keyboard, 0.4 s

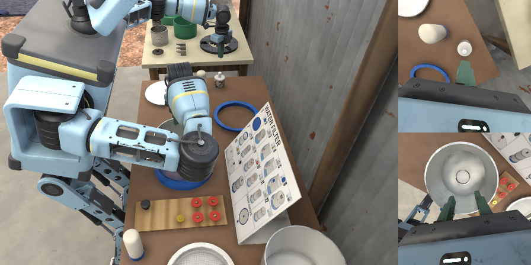R -66 719 786, -1 100 0, 78 1 -62, 45. L 101 775 1363, 0 100 0, 68 0 73, 0. Base. Camera 962, -1 69 72, 100 1 0

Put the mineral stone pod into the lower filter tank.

R> d67 f9 s43 L> f50 z36
